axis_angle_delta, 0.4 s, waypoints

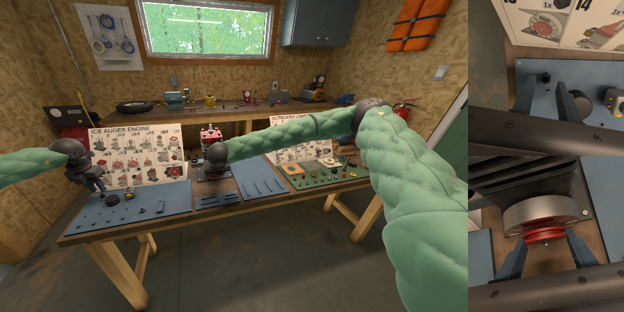R 764 -97 63, 58 0 -82, -1 -100 0, 59. L 800 414 48, 13 -3 -99, -20 -98 0, 31. Base. Camera 150 -21 517, 83 -23 -50, -26 -97 0

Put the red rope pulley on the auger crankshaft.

right position: 0.6 0.0 0.0; rotation: 0.02 -0.94 -0.34 0.1; gripper: 4.8
left position: 0.0 0.0 0.0
base: 0.0 0.0 0.0
